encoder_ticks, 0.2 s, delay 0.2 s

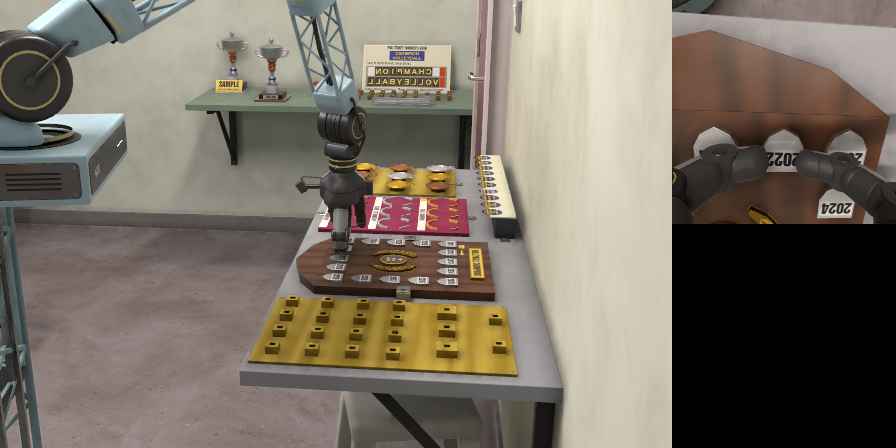R joints -24 56 13 102 -24 22 -26, 602 384 26, 1 5 -100, 18 98 5, 21, tips 0 -25 158, 30 122 160, 0 19 160, -30 121 160. Torso joints 588. Base. Camera 469 -1408 651, 6 95 -30, 100 -7 0
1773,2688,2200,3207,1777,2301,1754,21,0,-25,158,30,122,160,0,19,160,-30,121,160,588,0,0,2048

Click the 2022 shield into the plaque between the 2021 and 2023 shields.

1769,2704,2196,3199,1775,2294,1756,16,0,-23,158,30,123,158,0,17,160,-30,123,158,588,0,0,2048
